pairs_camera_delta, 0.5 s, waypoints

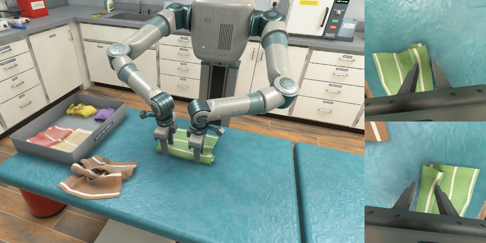R -61 115 1048, 4 69 72, 31 -70 65, 54. L 71 143 1010, 5 69 73, -32 70 -64, 38. Base. Camera 724, 3 -83 -56

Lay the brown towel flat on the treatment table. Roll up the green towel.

R: position x=-1 y=+21 z=+11 rotation rx=-1.7 ry=-0.3 rz=+0.4 grip=-22 | L: position x=-1 y=+21 z=+10 rotation rx=-1.8 ry=-0.4 rz=+0.5 grip=-6 | base forward=+0 left=+0 turn_left=+0.0
